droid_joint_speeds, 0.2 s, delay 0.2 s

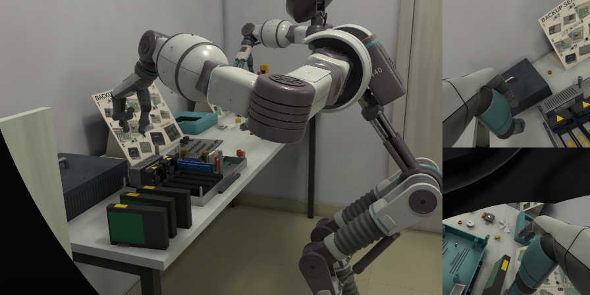R joints 141 71 -110 52 133 -96 -96, 677 -718 980, 0 0 -100, 19 98 0, 119, tips 21 -19 149, 30 135 150, 6 136 151. L joints 142 94 -95 126 77 -71 35, 590 463 1013, 0 0 -100, -100 0 0, 16, tips 21 -32 153, 23 -84 155, 9 -54 93. Torso joints 339. Base. Camera -138 1529 1325, 38 -88 -29, -92 -38 -4

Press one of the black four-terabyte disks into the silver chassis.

[-0.26, -0.06, 0.05, -0.21, 0.05, 0.02, -0.27, 0.00, -0.003, -0.024, -0.009, 0.000, 0.022, -0.015, 0.000, 0.027, -0.017, 0.00, 0.01, 0.00, 0.00, 0.00, 0.00, -0.01, 0.86, 0.000, 0.000, 0.000, 0.000, 0.000, 0.000, 0.000, 0.000, 0.000, 0.000, 0.000, 0.000, 0.00]
